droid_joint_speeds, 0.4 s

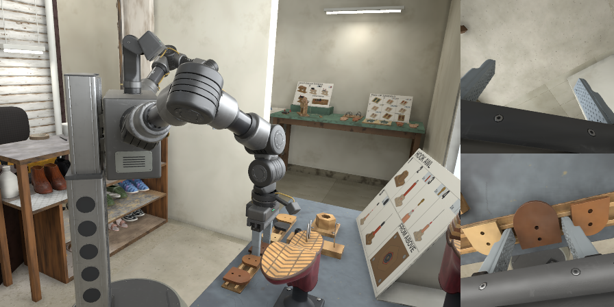R joints -22 115 0 118 -59 10 -10, 359 -539 826, 0 0 -100, -70 -72 0, 65. L joints -32 135 40 116 -71 32 148, 446 384 988, 0 0 -100, 0 100 0, 110. Torso joints 601. Base. Camera 25 -1283 1281, 29 92 -25, 96 -29 4

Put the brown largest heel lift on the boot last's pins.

[-0.01, 0.00, 0.01, -0.01, 0.00, 0.00, 0.00, 0.58, 0.00, 0.00, 0.00, 0.00, 0.00, 0.00, 0.00, 0.00, 0.000, 0.000, 0.000, 0.000]
